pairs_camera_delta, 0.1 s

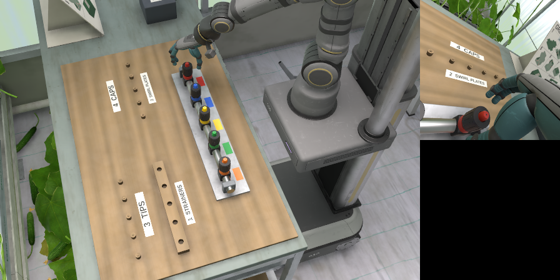R -68 -226 1395, 1 59 81, -95 -26 20, 60, tips 12 3 104, 20 76 105, 5 76 105. Base. Camera 1135, 0 -57 -82

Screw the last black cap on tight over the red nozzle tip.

position x=-1 y=-11 z=-16 rotation rx=+0.0 ry=-6.6 rz=-8.8 grip=-1 thumb thumb_x=+0 thumb_y=+0 thumb_z=+0 index index_x=+0 index_y=+0 index_z=+0 middle middle_x=+0 middle_y=+0 middle_z=+0 | base forward=+0 left=+0 turn_left=+0.0
